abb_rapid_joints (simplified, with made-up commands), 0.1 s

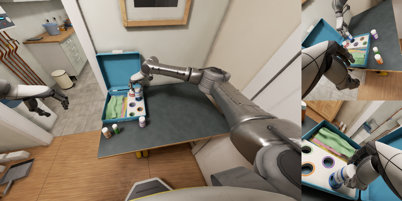R joints 71 38 -65 85 89 -54 -25, 727 -31 147, 9 -2 -100, 20 98 0, 36, tips 14 22 134, 26 72 136, 7 75 135, -11 46 60. L joints 67 104 -63 133 113 -46 -15, 490 337 284, 0 0 -100, -55 83 0, 48, tips 13 -19 134, 25 -83 135, 7 -83 135, -11 -83 131. Torso joints 783. Base. Head -12 46. Camera 135 -14 633, 68 -14 -72, -20 -98 0
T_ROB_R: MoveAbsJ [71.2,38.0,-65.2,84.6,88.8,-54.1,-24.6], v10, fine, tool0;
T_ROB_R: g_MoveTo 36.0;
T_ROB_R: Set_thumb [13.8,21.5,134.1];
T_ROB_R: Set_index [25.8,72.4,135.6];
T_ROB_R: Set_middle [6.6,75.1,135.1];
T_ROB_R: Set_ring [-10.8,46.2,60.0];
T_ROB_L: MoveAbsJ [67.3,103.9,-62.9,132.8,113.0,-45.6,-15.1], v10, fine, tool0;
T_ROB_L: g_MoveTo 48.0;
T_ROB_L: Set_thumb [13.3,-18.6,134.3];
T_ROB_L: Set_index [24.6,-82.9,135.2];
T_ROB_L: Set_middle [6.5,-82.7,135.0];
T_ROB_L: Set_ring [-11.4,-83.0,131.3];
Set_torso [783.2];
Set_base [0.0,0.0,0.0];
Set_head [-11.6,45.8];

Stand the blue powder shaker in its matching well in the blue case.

T_ROB_R: MoveAbsJ [70.2,36.8,-65.3,81.9,88.8,-53.4,-27.7], v150, fine, tool0;
T_ROB_R: g_MoveTo 21.0;
T_ROB_R: Set_thumb [13.8,43.5,129.1];
T_ROB_R: Set_index [24.2,61.6,132.7];
T_ROB_R: Set_middle [6.1,65.5,132.0];
T_ROB_L: MoveAbsJ [67.3,103.9,-62.9,132.9,113.1,-45.6,-15.2], v10, fine, tool0;
T_ROB_L: Set_thumb [13.2,-18.6,134.3];
T_ROB_L: Set_middle [6.5,-82.5,135.0];
T_ROB_L: Set_ring [-11.4,-83.0,131.2];
Set_base [-0.1,0.0,0.0];
